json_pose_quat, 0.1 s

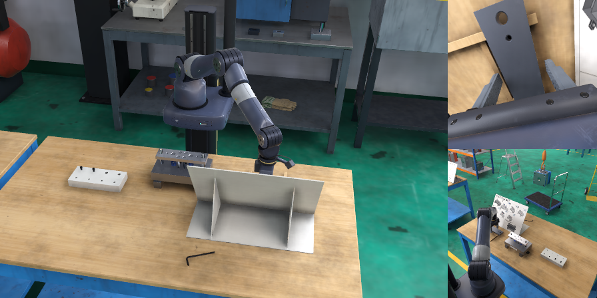R 541 405 846, -1 0 -100, 100 2 -1, 76. Base. Camera 1956 489 1969, -82 -14 -56, -18 98 2
{"arm": {"position": [0.541, 0.405, 0.846], "rotation": [0.003, -0.700, -0.714, 0.003], "gripper": 0.076}, "base": [0.000, 0.000, 0.000]}

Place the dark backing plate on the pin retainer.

{"arm": {"position": [0.541, 0.405, 0.847], "rotation": [0.003, -0.700, -0.714, 0.004], "gripper": 0.036}}
